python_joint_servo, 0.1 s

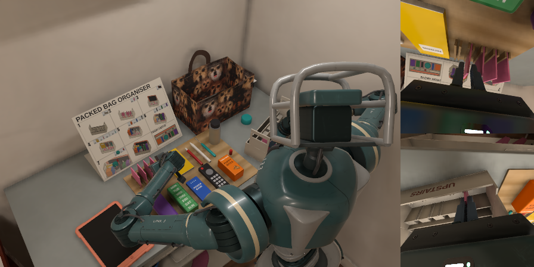R joints 72 78 -99 125 59 -55 37, 383 -303 74, 30 11 -95, -32 95 0, 3. L joints 55 39 -77 100 23 -70 74, 560 175 69, 64 7 -76, -9 100 1, 16. Torso joints 434. Base. Camera -213 490 1102, 58 -40 -72, -56 -83 1
right.servo_j([1.251, 1.365, -1.736, 2.177, 1.025, -0.951, 0.648])
right.gripper.move(0.003)
left.servo_j([0.957, 0.680, -1.352, 1.745, 0.404, -1.223, 1.283])
left.gripper.move(0.016)
torso.move(0.434)
base.move(0.000, 0.000, 0.000)

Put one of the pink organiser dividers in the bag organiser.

right.servo_j([1.262, 1.352, -1.781, 2.161, 1.000, -0.923, 0.665])
right.gripper.move(0.000)
